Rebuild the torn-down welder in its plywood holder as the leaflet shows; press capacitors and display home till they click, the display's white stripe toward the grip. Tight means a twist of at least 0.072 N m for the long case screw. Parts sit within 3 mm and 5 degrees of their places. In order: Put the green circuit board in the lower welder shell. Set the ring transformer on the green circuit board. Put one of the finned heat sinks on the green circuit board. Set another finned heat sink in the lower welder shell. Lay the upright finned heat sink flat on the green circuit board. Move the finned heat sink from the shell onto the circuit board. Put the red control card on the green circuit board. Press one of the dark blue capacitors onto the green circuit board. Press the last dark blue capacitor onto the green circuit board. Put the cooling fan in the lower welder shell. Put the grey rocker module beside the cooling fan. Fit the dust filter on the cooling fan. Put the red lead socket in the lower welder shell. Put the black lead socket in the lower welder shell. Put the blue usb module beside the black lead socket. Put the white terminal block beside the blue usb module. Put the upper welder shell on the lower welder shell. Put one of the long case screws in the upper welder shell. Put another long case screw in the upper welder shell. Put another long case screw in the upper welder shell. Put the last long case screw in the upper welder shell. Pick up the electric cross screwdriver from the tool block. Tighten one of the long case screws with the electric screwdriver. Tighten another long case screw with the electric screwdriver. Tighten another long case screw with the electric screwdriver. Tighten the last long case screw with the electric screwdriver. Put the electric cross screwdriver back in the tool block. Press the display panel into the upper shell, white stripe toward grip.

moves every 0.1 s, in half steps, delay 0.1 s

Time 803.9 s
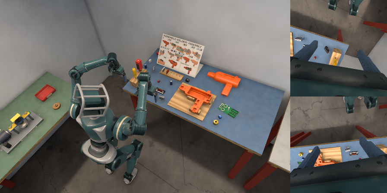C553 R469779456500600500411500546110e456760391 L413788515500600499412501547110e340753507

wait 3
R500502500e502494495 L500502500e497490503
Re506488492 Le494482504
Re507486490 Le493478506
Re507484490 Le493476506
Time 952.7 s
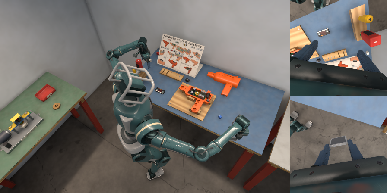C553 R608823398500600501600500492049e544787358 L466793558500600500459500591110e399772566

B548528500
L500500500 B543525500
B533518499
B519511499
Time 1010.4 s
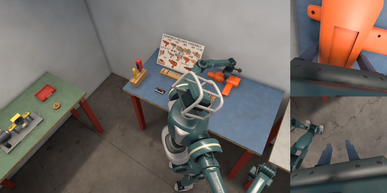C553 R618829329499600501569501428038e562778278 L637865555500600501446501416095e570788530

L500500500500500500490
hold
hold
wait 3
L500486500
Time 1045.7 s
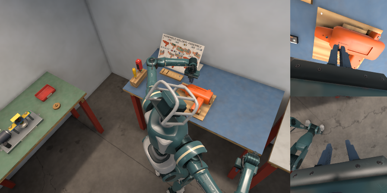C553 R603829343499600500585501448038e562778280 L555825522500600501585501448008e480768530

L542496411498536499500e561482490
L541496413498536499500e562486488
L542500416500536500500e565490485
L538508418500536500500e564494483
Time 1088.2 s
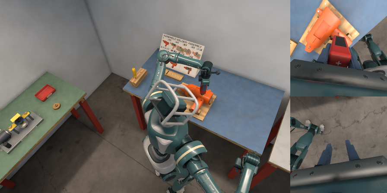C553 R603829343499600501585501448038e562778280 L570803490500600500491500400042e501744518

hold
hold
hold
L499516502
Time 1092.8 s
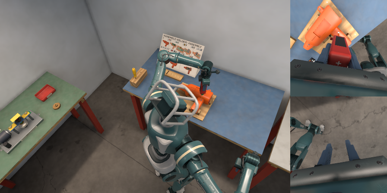C553 R603829343499600501585501448038e562778280 L570801489499600499497499400042e501745518

L477470466501508498500
L467484455501508498500
L470494461500506500500
L481498475499504502500e497502501
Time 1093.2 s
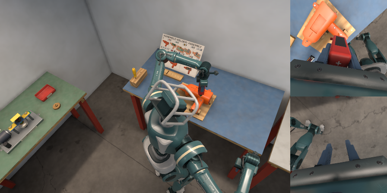C553 R603829343499600501585501448038e562778280 L565796482500600500493500400042e499741517

L493500488
L497500496500502500500
hold
hold
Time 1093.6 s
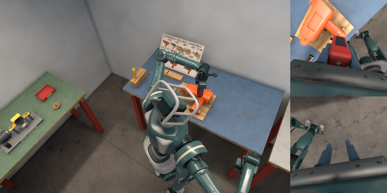C553 R603829343499600501585501448038e562778280 L563796479499600500491500400042e498741517

hold
L498512499
L496524498
L496520498
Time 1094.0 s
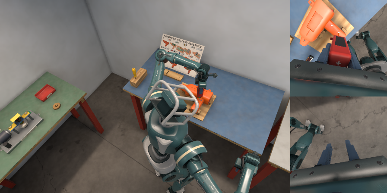C553 R603829343499600501585501448038e562778280 L563798479499600500491500400042e498741517

L498510499
L500510500
L500516500
L500518500
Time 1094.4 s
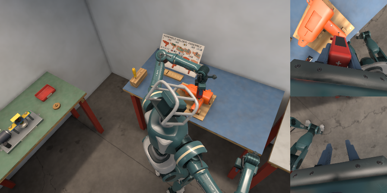C553 R603829343499600501585501448038e562778280 L563801479500600500491500400042e499742518

L500516500
L498514499499500502500
hold
L499516502
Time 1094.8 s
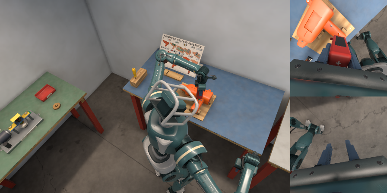C553 R603829343499600501585501448038e562778280 L563802479500600500491500400042e499743518

hold
hold
hold
hold
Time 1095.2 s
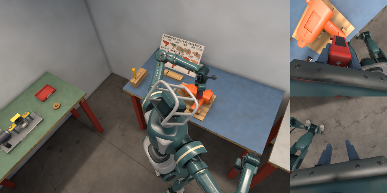C553 R603829343499600501585501448038e562778280 L563803479500600499491499400042e499743518

hold
hold
hold
hold
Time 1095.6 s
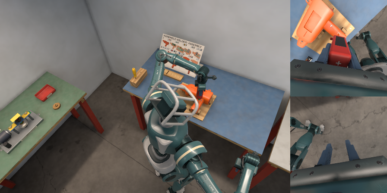C553 R603829343499600501585501448038e562778280 L563803479500600499491499400042e499743518

hold
hold
L498514499
hold
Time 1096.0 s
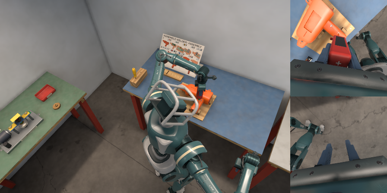C553 R603829343499600501585501448038e562778280 L563803479500600499491499400042e499743518

hold
hold
hold
hold
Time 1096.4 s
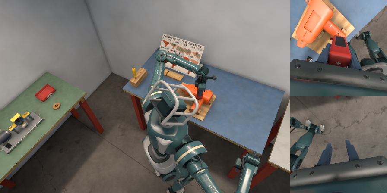C553 R603829343499600501585501448038e562778280 L563803479500600500491500400042e499743518

hold
hold
hold
L499512502
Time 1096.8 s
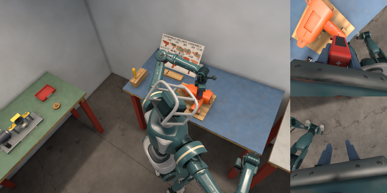C553 R603829343499600501585501448038e562778280 L563803479500600500491500400042e499743518

hold
hold
L498512499
hold
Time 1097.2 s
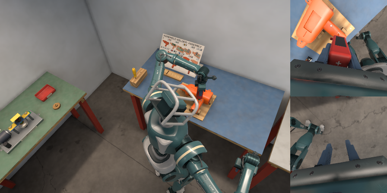C553 R603829343499600501585501448038e562778280 L563803479500600499491499400042e499743518

hold
hold
hold
hold
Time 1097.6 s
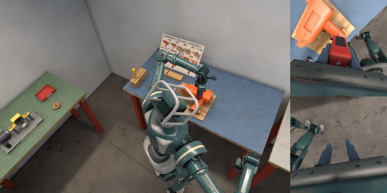C553 R603829343499600501585501448038e562778280 L563804479500600500491500400042e499743518

L497512501
hold
hold
hold
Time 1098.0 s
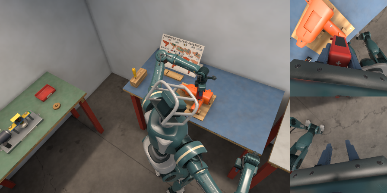C553 R603829343499600501585501448038e562778280 L563804479500600499492499400042e499743518

hold
hold
hold
hold
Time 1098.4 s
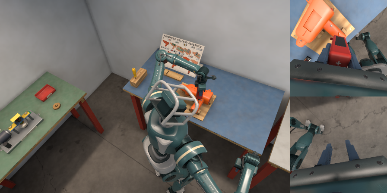C553 R603829343499600501585501448038e562778280 L563804479500600499493499400042e499743518

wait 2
L498506499499498502500
L498498499499490502500
L498486499
L495474502499496502500e496496500
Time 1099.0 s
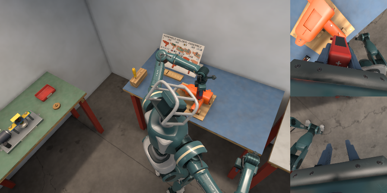C553 R603829343499600500585501448038e562778280 L563803479500600499497499400042e499743518

L482464513500494500500e479500507
L466466532500490500500
L446474551500486500500
L428484565500484500500
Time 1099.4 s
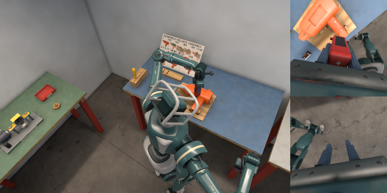C553 R603829343499600501585501448038e562778280 L557797484499600499502499400042e493743519

L421490570502482501500e408544528
L420494572502480501500
L422494573500480500500
L422496573500482500500
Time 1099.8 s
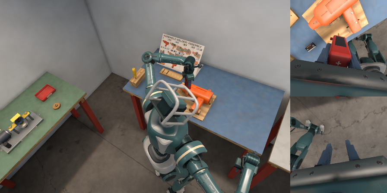C553 R603829343499600501585501448038e562778280 L541795499500600499516499401042e474751525

L422496573502482501500
L427496566502482501500
L447496548501488503500
L472496524501494503500
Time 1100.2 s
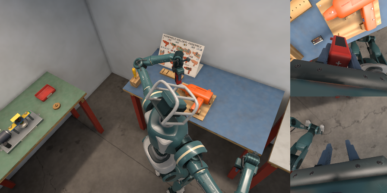C553 R603829343499600501585501448038e562778280 L524795513500600498529499404042e457765526

L487496513502496501500
L489498513500496500500
L488498512500496500500
L488498512
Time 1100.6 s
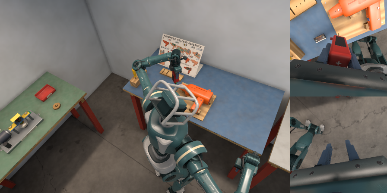C553 R603829343499600501585501448038e562778280 L521795516499600499531499405042e453769526

L488496512500498500500
L487496513500496500500
L488498512
L488498512502496501500e487504496
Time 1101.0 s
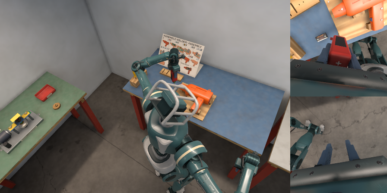C553 R603829343499600501585501448038e562778280 L518795519499600499534499406042e452771525

L485496513e483500494
L485496513500496500500e481498493
L486498511e481498493
L487496513500496500500e486494493
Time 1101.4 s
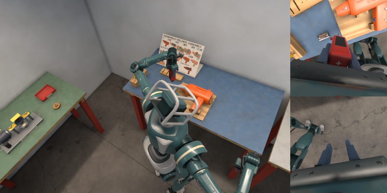C553 R603829343499600501585501448038e562778280 L515794522499600499536499407042e449772524

L485496513e486496493
L485496513500496500500e484494492
L485496513501496498500e484496492
L484498514501496498500e478494489
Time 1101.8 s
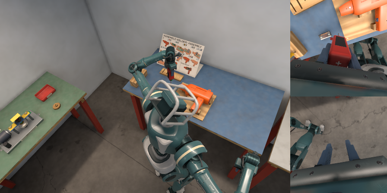C553 R603829343499600501585501448038e562778280 L513794525499600499538499408042e446772523

L485498513500496500500e476482486
L485498513e475474483
L485498513500496500500
L485498513500496500500
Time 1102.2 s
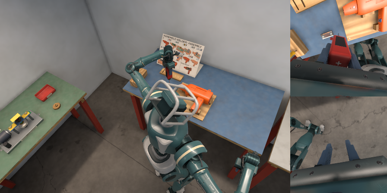C553 R603829343499600501585501448038e562777280 L510794527499600499540499409042e441768520

L477496520500494500500e472468475
L453496541500490500500e454434448
L430496561500484500500e448424434
L422494568500482500500e460452446
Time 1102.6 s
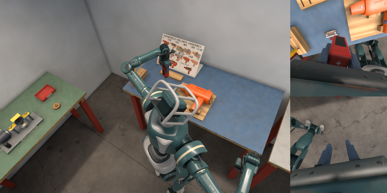C553 R603829343499600500585501448038e562778280 L504794533499600499545499411042e434760513

L422494571502482501500
L422494573502480501500
L421494570502480501500
L421494570500482500500
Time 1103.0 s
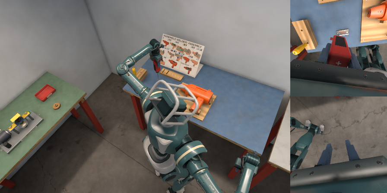C553 R603829343499600501585501448038e562778280 L484793550500600499559499419042e427753504

L422496571500482500500
L424496572501482503500
L422494571501482503500
L422496571500482500500
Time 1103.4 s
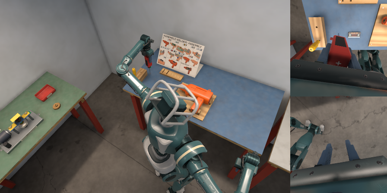C553 R603829343499600501585501448038e562778280 L467793566499600499569500428042e427752503

L424498572500480500500
L426502573502480501500
L431510566502484501500
L449526548501486503500
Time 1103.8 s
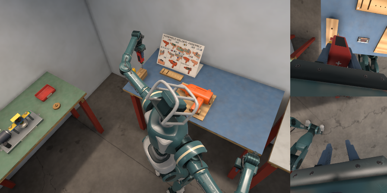C553 R603829343499600501585501448038e562778280 L450793581500600499579499438042e431754509

L470540530499488502500
L489540513500492500500
L498530504500494500500
L503512499
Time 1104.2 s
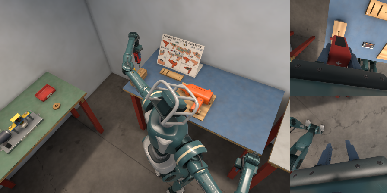C553 R603829343499600501585501448038e562778280 L444801586500600499583500445042e435758513

hold
L501498498
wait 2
L503510499
L504524497
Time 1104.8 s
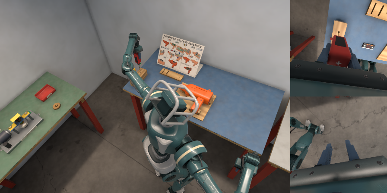C553 R603829343499600501585501448038e562778280 L444802586500600499584500445042e434758513

L502524496
L501514498
L500508500
L500510500
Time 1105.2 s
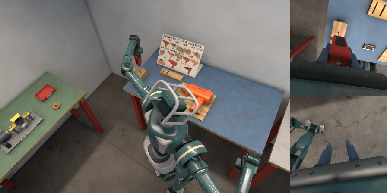C553 R603829343499600501585501448038e562778280 L445807586499600499584500445042e433759512

L500510500
L501512498
L501518498
L500528500
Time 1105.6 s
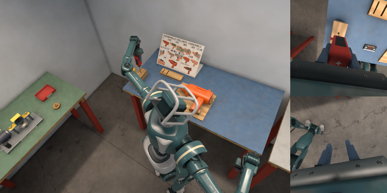C553 R603829343499600501585501448038e562778280 L445809586500600499584500445042e433760512

L500546500
L501560498
L501546498e494516499
L501522498
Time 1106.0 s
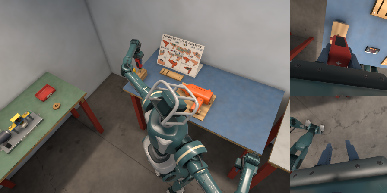C553 R603829343499600501585501448038e562778280 L445819586499600499584500445042e432762512

L501508498
L501508498
hold
L500500500
